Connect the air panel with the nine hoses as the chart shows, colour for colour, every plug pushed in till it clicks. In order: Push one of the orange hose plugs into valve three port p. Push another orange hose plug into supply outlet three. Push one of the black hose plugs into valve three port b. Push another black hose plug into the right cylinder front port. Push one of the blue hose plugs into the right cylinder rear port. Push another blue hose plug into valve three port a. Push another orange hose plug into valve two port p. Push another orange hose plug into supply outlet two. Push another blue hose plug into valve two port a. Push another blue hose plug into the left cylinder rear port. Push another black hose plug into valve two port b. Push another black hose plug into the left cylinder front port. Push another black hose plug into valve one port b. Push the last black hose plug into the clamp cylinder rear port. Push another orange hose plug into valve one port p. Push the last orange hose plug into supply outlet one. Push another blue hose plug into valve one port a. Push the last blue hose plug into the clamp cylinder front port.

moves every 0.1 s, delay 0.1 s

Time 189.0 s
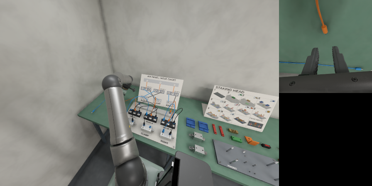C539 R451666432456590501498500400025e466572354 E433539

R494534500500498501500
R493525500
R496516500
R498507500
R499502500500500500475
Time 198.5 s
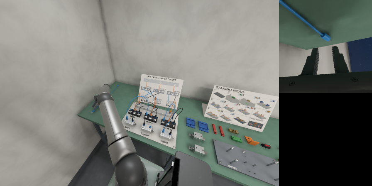C539 R385675404446565446571500430025e444603357 E433539

R495515495
R496509497
R498504498
R500501499
hold
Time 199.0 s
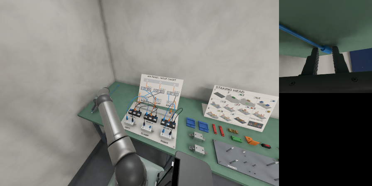C539 R383681401446565446571500429025e443604356 E433539

R500500500500500500475
R500500500
hold
hold
hold
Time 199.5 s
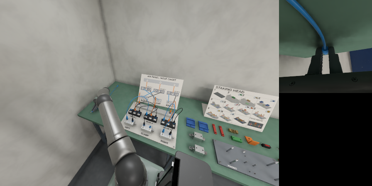C539 R383680402446565446571500429011e443604357 E433539

hold
R500491499501500500500e496491497
R499480498502500499500e494480493
R499466493504500496500e491462485
R501458487507500492500
R502455479510499490500
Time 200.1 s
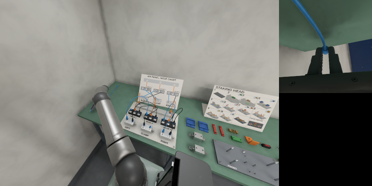C539 R382670399449569449571500429011e439588349 E433539

R505457475511499489500
R510460472512500487500
R515462469513501486500
R523467469514502486500
R531472471514503485500
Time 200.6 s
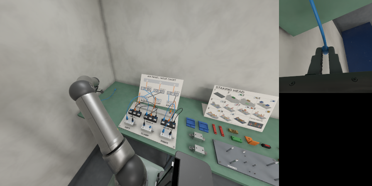C539 R388647384467589468570501429011e436555322 E433539

R537477474514505484500
R542482477514506483500
R548488482514507482500
R552492488514508482500
R555496495513508482500
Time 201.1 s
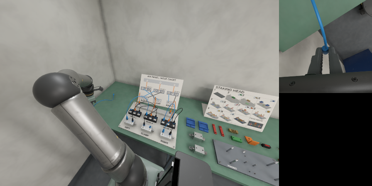C539 R411637371494600496562501421011e444537296 E433539

R556500502512508481500e500495476
R555505510512508481500e489503484
R554508516512508481500
R552511522511508481500
R549514526510509482500
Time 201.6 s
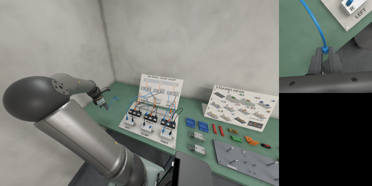C539 R441638375528594517549500413011e439538289 E433539

R547516529509509483500
R546518531508508483500
R543522531506507484500
R540525530505506487500
R534528527504505491500
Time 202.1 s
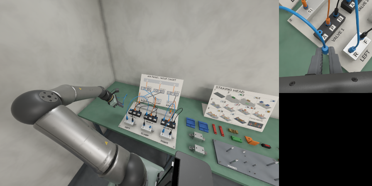C539 R467649391558578522535500406011e420558303 E433539

R527528521502504495500
R517524513501502498500
R509518506501501500500
R504509502
hold
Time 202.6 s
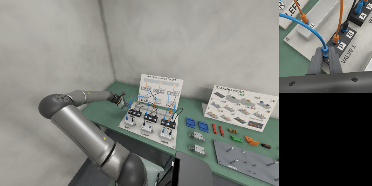C539 R478661398565573521530500405011e417569314 E433539

hold
hold
hold
R500503500
R500507499
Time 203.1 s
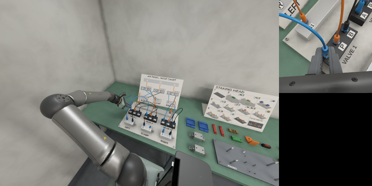C539 R478662399564574521530501405011e417569314 E433539

R500508499
R500507500
R500508500
R500509500
R500506500
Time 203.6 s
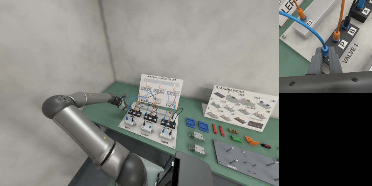C539 R478666398565573521530501405011e416572315 E433539

R500505500
hold
hold
hold
R499507500
R499512500
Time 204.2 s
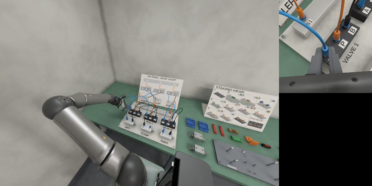C539 R478667398565573521530501405011e415573315 E433539

R499516500
R499518500
R498518499
hold
hold
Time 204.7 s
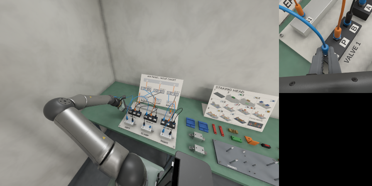C539 R478670399566572521530501405009e414576316 E433539

hold
hold
hold
R498505499
R498502499
